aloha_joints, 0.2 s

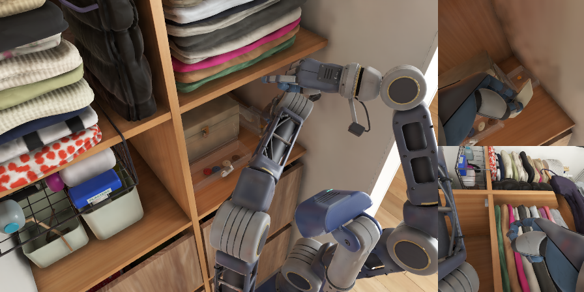R joints -20 -38 -16 73 23 66 -60, 369 -144 406, 83 5 -55, 34 74 58, 0, tips 28 65 79, 24 92 102, 4 34 53, -8 32 49. L joints -49 4 13 78 -28 63 79, 495 -277 146, 3 -42 -91, -100 -6 0, 0, tips 12 -32 104, 18 -44 106, 4 -42 103, -9 -43 101. Torso joints 334. Camera -35 292 804, 60 -39 -70, -58 -81 -5
[-0.850, 0.078, 0.236, 1.354, -0.496, 1.108, 1.372, 0.00, 0.012, -0.032, 0.104, 0.018, -0.044, 0.106, 0.004, -0.042, 0.103, -0.009, -0.043, 0.101, -0.347, -0.667, -0.283, 1.271, 0.401, 1.144, -1.043, 0.00, 0.028, 0.065, 0.079, 0.024, 0.092, 0.102, 0.004, 0.034, 0.053, -0.008, 0.032, 0.049, 0.334]

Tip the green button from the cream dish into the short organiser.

[-0.887, 0.129, 0.253, 1.301, -0.552, 1.105, 1.468, 0.00, 0.011, -0.060, 0.089, 0.015, -0.022, 0.094, 0.004, -0.038, 0.101, -0.009, -0.035, 0.097, -0.347, -0.667, -0.284, 1.271, 0.401, 1.144, -1.043, 0.00, 0.028, 0.066, 0.080, 0.024, 0.093, 0.102, 0.004, 0.034, 0.053, -0.008, 0.032, 0.049, 0.334]
